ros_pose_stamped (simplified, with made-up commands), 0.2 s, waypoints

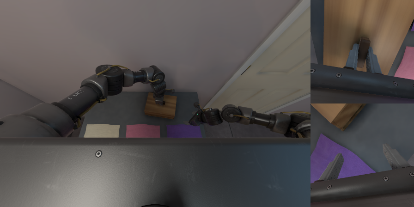R 376 -239 889, 30 30 -90, 71 -71 0, 88. L 495 -45 888, -2 -14 -99, -98 17 0, 18. Base. Head 0 63. Camera 114 0 1620, 45 0 -89, 0 -100 0
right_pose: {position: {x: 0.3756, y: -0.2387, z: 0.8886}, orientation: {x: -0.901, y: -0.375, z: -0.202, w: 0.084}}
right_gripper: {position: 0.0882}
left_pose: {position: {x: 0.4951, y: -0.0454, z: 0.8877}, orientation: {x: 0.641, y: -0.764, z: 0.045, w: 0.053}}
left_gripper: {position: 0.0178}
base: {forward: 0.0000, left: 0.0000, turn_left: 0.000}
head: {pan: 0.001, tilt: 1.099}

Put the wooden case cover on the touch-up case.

right_pose: {position: {x: 0.3755, y: -0.2387, z: 0.8887}, orientation: {x: -0.901, y: -0.375, z: -0.202, w: 0.084}}
left_pose: {position: {x: 0.4952, y: -0.0456, z: 0.8842}, orientation: {x: 0.641, y: -0.765, z: 0.045, w: 0.051}}
left_gripper: {position: 0.0001}
